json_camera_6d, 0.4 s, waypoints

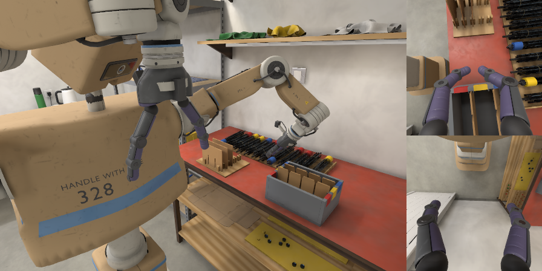R -52 34 387, 3 92 39, 74 -28 61, 126, tips 0 -74 146, 0 74 147. L 301 81 994, -34 57 75, 79 -26 56, 13, tips 0 15 146, 0 -15 147. Base. Camera 1447, -4 -92 -39
{"right": {"position": [-0.052, 0.034, 0.387], "rotation": [-0.673, -0.264, 0.691, 0.739, -0.284, 0.611], "gripper": 0.126, "thumb": [0.000, -0.074, 0.146], "index": [0.000, 0.074, 0.147]}, "left": {"position": [0.301, 0.081, 0.994], "rotation": [-0.513, -0.780, 0.360, 0.789, -0.262, 0.556], "gripper": 0.013, "thumb": [0.000, 0.015, 0.146], "index": [0.000, -0.015, 0.147]}, "base": [0.000, 0.000, 0.000]}

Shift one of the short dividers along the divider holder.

{"right": {"position": [-0.052, 0.034, 0.387], "rotation": [-0.673, -0.264, 0.691, 0.739, -0.283, 0.611], "gripper": 0.126, "thumb": [0.000, -0.074, 0.146], "index": [0.000, 0.074, 0.147]}, "left": {"position": [0.198, 0.041, 1.125], "rotation": [-0.434, -0.874, 0.218, 0.797, -0.260, 0.546], "gripper": 0.014, "thumb": [0.000, 0.016, 0.146], "index": [0.000, -0.015, 0.147]}, "base": [0.000, 0.000, -0.001]}
